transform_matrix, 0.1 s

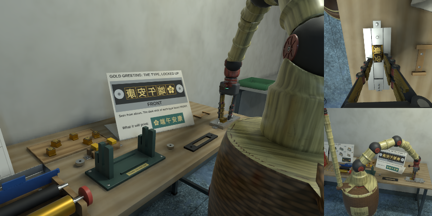R 316 -648 848, 0 0 -100, 98 -20 0, 34. Base. Camera 95 528 1229, 44 -85 -30, -88 -48 6
matrix: 0.201 0.980 -0.001 0.316 0.980 -0.201 0.004 -0.648 0.004 -0.001 -1.000 0.848; gripper: 0.034
base: 0.000 0.000 0.000

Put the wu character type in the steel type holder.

matrix: 0.209 0.978 -0.002 0.324 0.978 -0.209 0.006 -0.635 0.005 -0.003 -1.000 0.875
